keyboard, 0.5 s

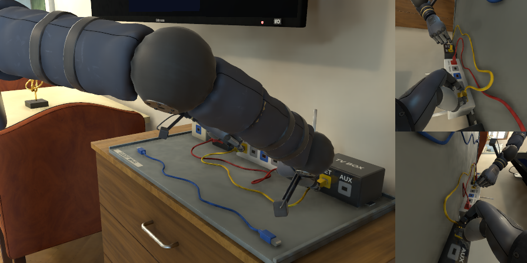R 244 350 763, 65 62 45, -57 0 82, 0, tips 15 35 125, 17 53 126, 7 44 74, -10 40 66, -22 39 60. L 109 347 999, 59 70 41, -61 5 79, 2, tips 14 -35 124, 16 -58 125, 7 -45 63, -11 -44 55, -22 -42 51. Base. Camera 1247, 0 29 96, 100 0 0

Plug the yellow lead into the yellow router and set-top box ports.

R> thumb 3 22 -12 index 6 -22 -15 middle 0 0 -7 ring 0 0 -6 little 1 0 -4 L> x2
